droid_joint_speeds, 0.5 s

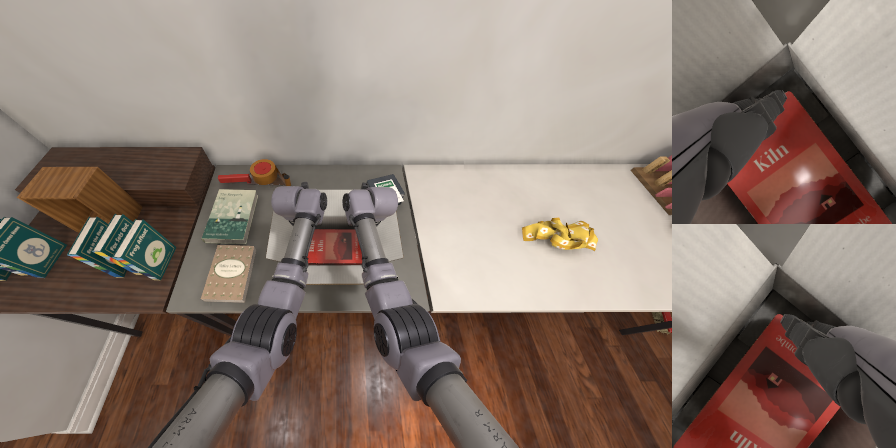R joints 46 -17 46 4 -91 102, 627 -21 126, -1 80 -61, 0 -61 -80, 29, tips 56 104 75, 30 144 96, 5 152 102, -20 145 97, -44 120 88. L joints 46 -16 47 3 -91 101, 629 29 128, -1 -79 -61, -1 -61 79, 29, tips 56 -104 74, 30 -144 96, 5 -152 103, -20 -145 97, -44 -123 85. Torso joints 508. Base. Head 0 58. Camera 229 0 837, 53 0 -85, 0 -100 0

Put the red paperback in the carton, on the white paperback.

[0.00, 0.02, -0.04, -0.01, 0.04, -0.02, 0.86, 0.000, 0.000, 0.000, 0.000, 0.000, 0.000, 0.000, 0.001, 0.000, 0.000, 0.000, 0.000, 0.000, 0.000, 0.000, 0.00, 0.02, -0.04, -0.01, 0.04, -0.02, 0.85, 0.000, 0.000, 0.000, 0.000, -0.001, -0.002, 0.000, -0.005, -0.002, 0.000, -0.002, -0.001, 0.000, 0.000, 0.000, 0.000, 0.000, 0.000, 0.000, 0.00, 0.00]
